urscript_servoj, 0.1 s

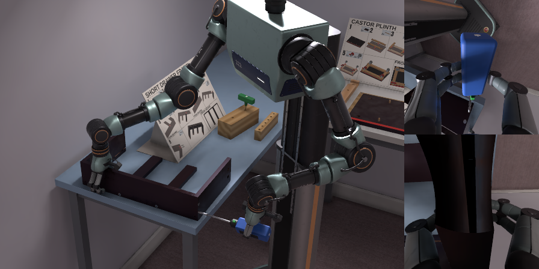R joints 29 2 51 2 -81 -38, 552 -254 9, -1 0 -100, 80 60 0, 36, tips 0 -27 129, 12 26 131, -12 26 131. L joints -30 14 116 35 -92 -135, 214 202 37, -15 -38 -91, 74 57 -36, 35, tips 0 29 146, 12 -23 144, -12 -23 144. Torso joints 891. Base. Camera 1036 1474 1270, -39 -77 -51, -89 45 0
servoj([0.5021, 0.0366, 0.8970, 0.0363, -1.4084, -0.6650]) # right
rq_move(183) # right
set_thumb([0.000, -0.027, 0.129]) # right
set_index([0.012, 0.026, 0.131]) # right
set_middle([-0.012, 0.026, 0.131]) # right
servoj([-0.5216, 0.2449, 2.0208, 0.6192, -1.6048, -2.3531]) # left
rq_move(184) # left
set_thumb([0.000, 0.029, 0.146]) # left
set_index([0.012, -0.023, 0.144]) # left
set_middle([-0.012, -0.023, 0.144]) # left
set_torso([0.891])
set_base([0.000, 0.000, 0.0000])

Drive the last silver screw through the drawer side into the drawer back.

servoj([0.5034, 0.0354, 0.8322, 0.0345, -1.3616, -0.6658]) # right
set_thumb([0.000, -0.027, 0.130]) # right
servoj([-0.5029, 0.2134, 2.0226, 0.5962, -1.6247, -2.3570]) # left
rq_move(213) # left
set_thumb([0.000, -0.010, 0.128]) # left
set_index([0.012, 0.009, 0.129]) # left
set_middle([-0.012, 0.010, 0.128]) # left
set_torso([0.890])
set_base([0.000, 0.000, -0.0003])
